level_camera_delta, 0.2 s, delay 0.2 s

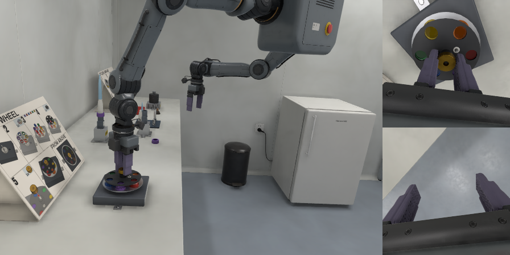R 40 349 1542, -3 100 -1, 50 2 87, 94. L -195 424 885, 0 100 1, 79 0 -61, 29. Base. Camera 513, 2 29 96, 100 -7 0

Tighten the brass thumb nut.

R500500500 L500500499500500500510 B500500500
